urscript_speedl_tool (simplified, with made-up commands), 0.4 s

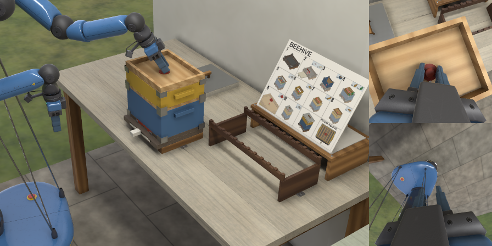R -480 1235 1878, 1 100 0, 31 -1 -95, 28. L -67 1077 2066, 50 87 4, 8 0 -100, 30. Base. Camera 1381, 0 54 84, 100 -1 0

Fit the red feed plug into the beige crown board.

right: speedl(in_tool([0.000, 0.000, 0.000, 0.00, 0.00, 0.00]), a=5)
right: rq_move(180)
left: speedl(in_tool([0.011, 0.000, -0.019, 0.00, 0.00, 0.00]), a=5)
left: rq_move(168)
set_base([0.000, 0.000, 0.000])
